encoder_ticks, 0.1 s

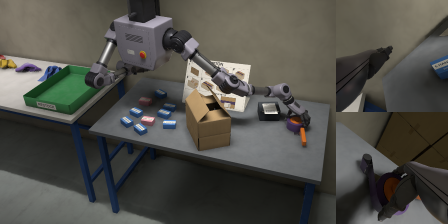R joints 8 49 48 17 -50 65, 348 -805 823, 0 0 -100, 19 -98 0, 96, tips 15 -15 122, 26 107 124, 5 105 125, -16 101 122, -38 95 107. L joints -55 0 140 0 -30 0, 240 271 889, 31 0 -95, -95 0 -31, 29, tips 56 -104 74, 30 -143 97, 5 -153 102, -20 -145 98, -44 -122 85. Torso joints 499. Base. Camera -1464 -1279 2043, 66 52 -54, 58 -81 -7
2143,2607,2593,2247,1484,2782,96,15,-15,122,26,107,124,5,105,125,-16,101,122,-38,95,107,1421,2053,3643,2046,1704,2053,29,56,-104,74,30,-143,97,5,-153,102,-20,-145,98,-44,-122,85,499,0,0,2048

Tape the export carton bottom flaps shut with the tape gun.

2140,2608,2596,2244,1485,2785,90,16,16,127,25,93,128,5,98,126,-16,99,123,-39,98,105,1421,2053,3643,2046,1704,2052,29,56,-104,74,30,-143,97,5,-153,102,-20,-144,98,-44,-122,85,498,0,0,2048
